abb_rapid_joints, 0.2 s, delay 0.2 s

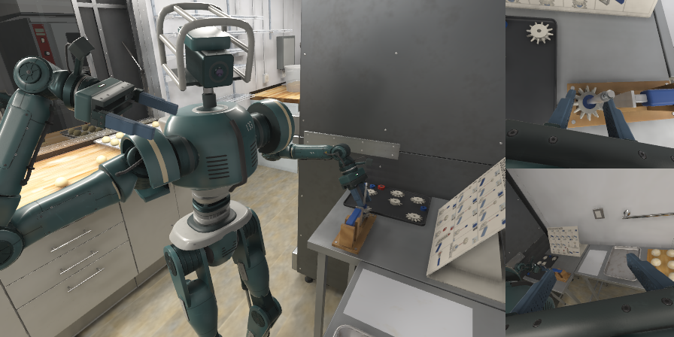R joints 43 78 42 134 -52 87 31, 230 -243 553, 67 64 -37, 67 -74 -9, 110. L joints -47 32 49 124 -117 66 -17, 277 489 83, 57 -2 -82, -2 -100 1, 44. Torso joints 487. Base. Camera 721 -463 677, -68 60 -41, 68 73 -5
T_ROB_R: MoveAbsJ [42.7,77.8,42.3,134.2,-52.1,86.9,31.3], vmax, fine, tool0;
T_ROB_R: g_MoveTo 110.0;
T_ROB_L: MoveAbsJ [-46.7,32.0,49.4,124.0,-117.1,66.1,-16.5], vmax, fine, tool0;
T_ROB_L: g_MoveTo 43.8;
Set_torso [487.3];
Set_base [0.0,0.0,0.0];

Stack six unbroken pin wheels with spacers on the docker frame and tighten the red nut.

T_ROB_R: MoveAbsJ [42.7,77.9,42.2,134.2,-52.1,86.7,31.3], vmax, fine, tool0;
T_ROB_L: MoveAbsJ [-48.9,29.5,63.8,126.6,-108.7,75.5,-19.6], vmax, fine, tool0;
Set_base [-0.1,0.0,0.0];
